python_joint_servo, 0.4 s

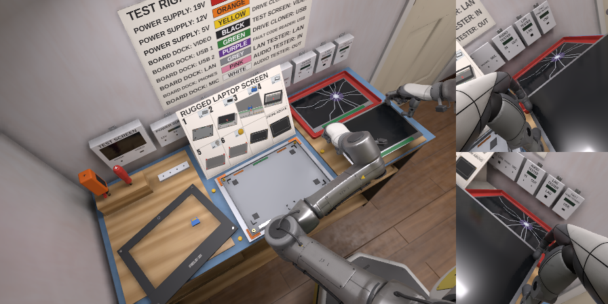R joints 40 83 -64 121 34 -35 66, 610 -353 872, 12 11 -99, 97 20 14, 31, tips 14 16 122, 17 80 123, 6 47 80, -11 43 71. L joints 50 23 -62 113 15 -86 72, 611 -54 872, 12 -11 -99, -97 21 -14, 21, tips 15 -23 122, 18 -72 121, 7 -47 78, -11 -44 69. Torso joints 679. Base. Camera 272 481 1726, 51 -17 -85, -47 -88 -10
right.servo_j([0.700, 1.457, -1.122, 2.104, 0.586, -0.605, 1.145])
right.gripper.move(0.031)
right.move_thumb(0.014, 0.016, 0.122)
right.move_index(0.017, 0.080, 0.123)
right.move_middle(0.006, 0.047, 0.080)
right.move_ring(-0.011, 0.043, 0.071)
left.servo_j([0.867, 0.404, -1.085, 1.964, 0.253, -1.497, 1.259])
left.gripper.move(0.021)
left.move_thumb(0.015, -0.023, 0.122)
left.move_index(0.018, -0.072, 0.121)
left.move_middle(0.007, -0.047, 0.078)
left.move_ring(-0.011, -0.044, 0.069)
torso.move(0.679)
base.move(0.000, 0.000, 0.000)

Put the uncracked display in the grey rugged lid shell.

right.servo_j([0.702, 1.451, -1.116, 2.118, 0.576, -0.627, 1.165])
right.gripper.move(0.016)
right.move_thumb(0.015, 0.024, 0.121)
right.move_index(0.016, 0.082, 0.124)
right.move_ring(-0.011, 0.043, 0.072)
left.servo_j([0.867, 0.400, -1.083, 1.969, 0.250, -1.505, 1.268])
left.gripper.move(0.026)
left.move_thumb(0.014, -0.021, 0.122)
left.move_index(0.016, -0.080, 0.124)
left.move_middle(0.007, -0.047, 0.080)
left.move_ring(-0.011, -0.044, 0.071)
base.move(-0.003, 0.006, 0.000)
